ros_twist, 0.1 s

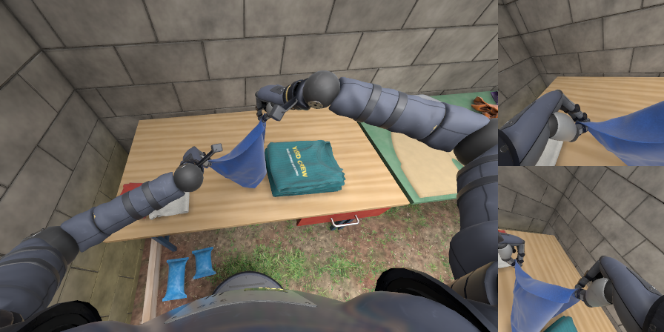R 575 -85 1202, 21 15 -97, 78 57 26, 0, tips 11 40 125, 17 50 125, 6 45 63, -10 43 56, -22 42 51. L 548 108 1031, 35 -33 -88, -82 -56 -12, 0, tips 13 -39 125, 24 -45 124, 6 -49 126, -10 -43 56, -22 -42 51. Base. Head -5 55. Camera 122 -6 1597, 57 -5 -82, -9 -100 0

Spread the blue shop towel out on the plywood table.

right_twist: {linear: {x: -0.010, y: 0.002, z: 0.003}, angular: {x: 0.00, y: 0.00, z: 0.05}}
right_gripper: {position: 0.000}
right_thumb: {thumb_x: 0.000, thumb_y: 0.000, thumb_z: 0.000}
right_index: {index_x: 0.000, index_y: 0.000, index_z: 0.000}
right_middle: {middle_x: 0.000, middle_y: 0.000, middle_z: 0.000}
right_ring: {ring_x: 0.000, ring_y: 0.000, ring_z: 0.000}
right_little: {little_x: 0.000, little_y: 0.000, little_z: 0.000}
left_twist: {linear: {x: -0.008, y: 0.041, z: 0.049}, angular: {x: 0.47, y: 0.07, z: -0.23}}
left_gripper: {position: 0.000}
left_thumb: {thumb_x: 0.000, thumb_y: 0.000, thumb_z: 0.000}
left_index: {index_x: 0.000, index_y: 0.000, index_z: 0.000}
left_middle: {middle_x: 0.000, middle_y: 0.000, middle_z: 0.000}
left_ring: {ring_x: 0.000, ring_y: 0.000, ring_z: 0.000}
left_little: {little_x: 0.000, little_y: 0.000, little_z: 0.000}
cmd_vel: {linear: {x: 0.000, y: 0.000}, angular: {z: 0.00}}
head: {pan: 0.00, tilt: 0.00}
